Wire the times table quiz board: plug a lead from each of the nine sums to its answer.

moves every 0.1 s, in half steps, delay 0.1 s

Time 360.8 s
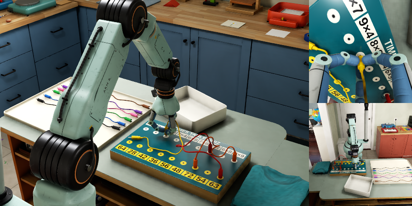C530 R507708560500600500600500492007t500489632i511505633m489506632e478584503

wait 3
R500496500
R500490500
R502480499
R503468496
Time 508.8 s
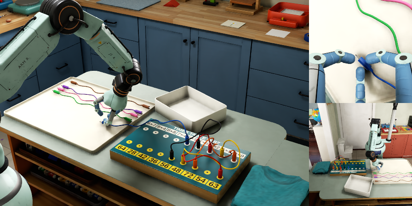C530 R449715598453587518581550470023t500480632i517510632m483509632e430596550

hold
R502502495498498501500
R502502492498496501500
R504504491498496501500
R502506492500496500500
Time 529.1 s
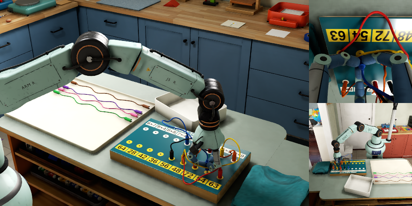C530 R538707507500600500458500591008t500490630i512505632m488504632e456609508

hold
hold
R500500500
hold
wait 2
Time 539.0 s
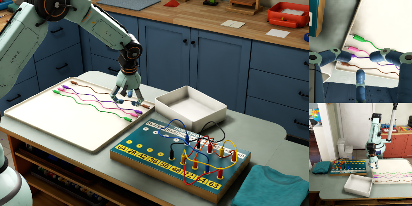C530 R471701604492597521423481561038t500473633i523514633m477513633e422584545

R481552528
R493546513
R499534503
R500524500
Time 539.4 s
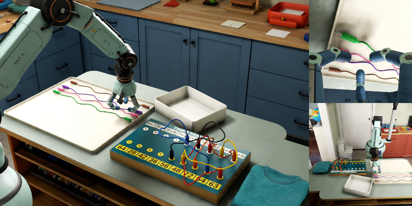C530 R467712609492597523422480559038t500473633i523514633m477513633e424590551

hold
R500504500
hold
R500500500500498500500
hold
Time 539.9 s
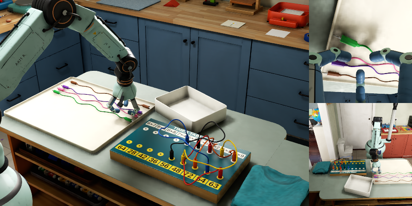C530 R467714609492597523422479559038t500473633i523514633m477513633e425592552

hold
R499512498500502500500
R499522498
R500524500
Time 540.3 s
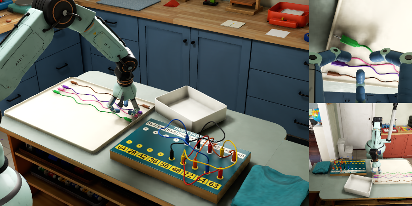C530 R467716609492597523422479559038t500473633i523514633m477513633e426593553

R500520500
R499512498
R498504496
R492500489
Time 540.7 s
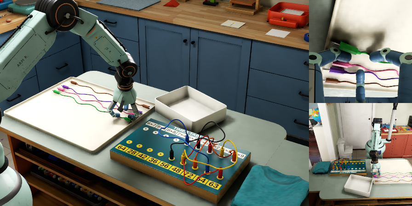C530 R467719609492597523422479559038t500473633i523514633m477513633e426595553

R484500479
R479500475
R480500476
R488498486
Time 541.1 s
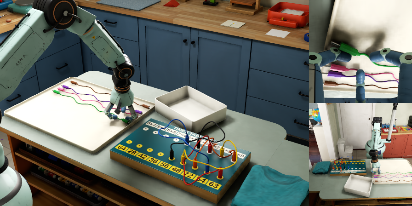C530 R464719605492597524422479559038t500473633i523514633m477513633e425592552

R497494495499502498500t500507500i495497500m504498500
R500490496493504495500
R501488493485506490500m504498500
R503488485469510480500t500501499i497498498m503498499
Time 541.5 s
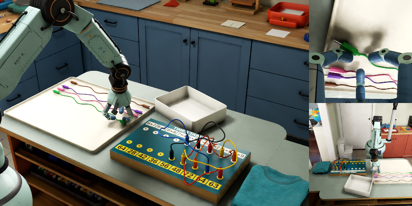C530 R463718603494597522422482560030t500478633i520512633m479512633e423590551

R505490479455516472500t500499500i499499499m502499500
R508494477449520464500t500502498i494496496m506497497
R511500474445522462500t500501501i500500501m501500501
R513500477450520463500t500503499i495497498m505497498
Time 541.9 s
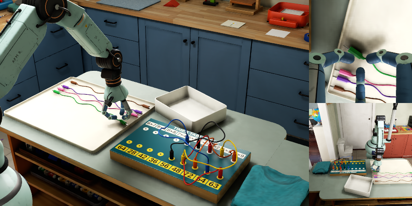C530 R464716598514599492429515569024t500479632i517510631m483510632e417589556

R511500483461514471500t500500501i502501502m498501501
R506500490474508482500m498501501
hold
hold
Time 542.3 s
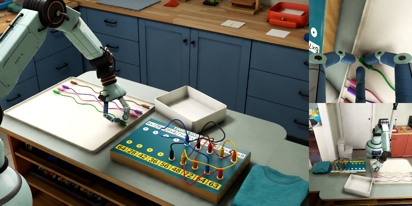C530 R467715593532587462444550567022t500481632i516509632m483510632e415597565

hold
R499502503
R500502509500498500500
R501502511
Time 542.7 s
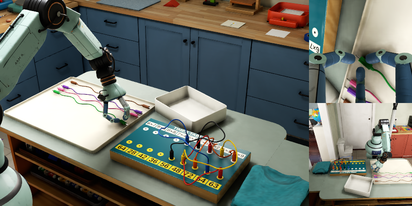C530 R467715594532587462444550566023t500481632i517510633m483510633e415597565

R500504509499498498500
R500508504
R499510503500498500500
R500510500
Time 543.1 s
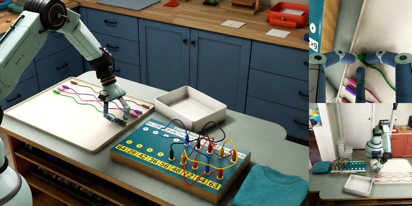C530 R467717595533586462444551565023t500481632i517510633m483510633e414599567

R500510500
R500508500
R500508500
R500508500
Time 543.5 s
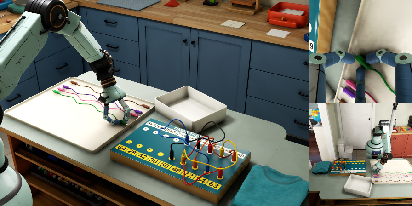C530 R467719595533586462443550565023t500481632i517510633m483510633e415600567

R500506500
R500500500
Ri500501500
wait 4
Rt500503500i497499500m503498500
R500502500t500502499i497498499m503498499
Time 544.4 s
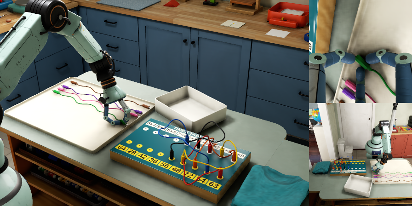C530 R467719595533586462443550565023t500481633i517510632m483510632e415600567

Rt500506497i493496496m508496496
R500502500t500509495i488493492m512493492
Rt500510494i488493491m512493491
Rt500506497
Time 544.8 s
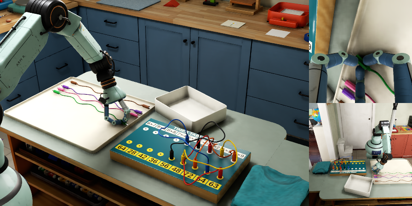C530 R467719595533586462443550565011t500488628i513506630m487506631e415601568

Rt500502501i488496492m512496492
R500500500t500499503i487497491m513497491
R500496500t500498504m514498491
R500492500i487498491
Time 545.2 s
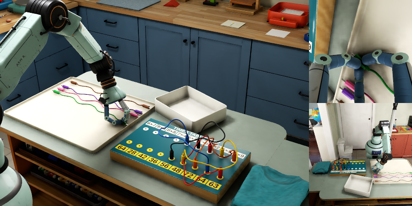C530 R467719595533586462443550565008t500491627i513505630m487504631e415600567

R500488500t500498503m513499491
R500484500i488499493m512499492
R500482500i489500493m511500493
R500484500t500498502i490501494m510500494
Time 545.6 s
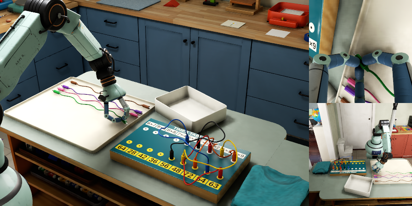C530 R467716595533586463443550565009t500489629i513505631m487505631e415599567

R500490500
Rt500501499i493498496m507498496
Ri494498496m506497496
hold
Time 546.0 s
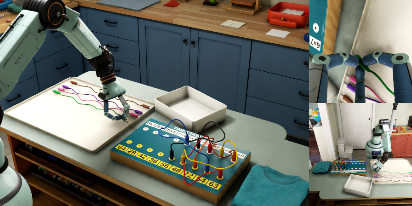C530 R467715595533586463443550565010t500488630i512506631m487506631e414597566

Ri494497496
R501490497504502503500i493497495m507497495
R503476494507506505500
R506458485517514511500
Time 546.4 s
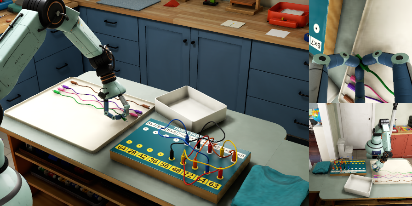C530 R467713595532587464443548567010t500489629i513505631m487505631e414597565

R510442472529522516500
R516434450538528520500
R524434430546534523500
R528450414551534522500i492497495m508497495
